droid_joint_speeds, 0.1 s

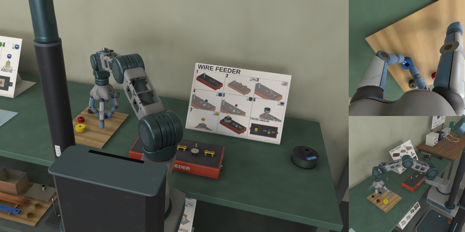R joints -3 -43 54 58 0 68 -63, 579 382 27, 0 0 -100, -34 94 0, 25, tips 0 -22 156, 117 0 144, 0 22 156, -117 0 144. Torso joints 577. Base. Camera -602 -228 816, 83 19 -52, 25 -97 5

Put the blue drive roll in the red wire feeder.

[0.00, 0.00, 0.00, 0.00, 0.00, 0.00, 0.00, 0.94, 0.000, 0.000, 0.000, -0.017, 0.000, 0.015, 0.000, 0.000, 0.000, 0.017, 0.000, 0.015, 0.000, 0.000, 0.000, 0.00]
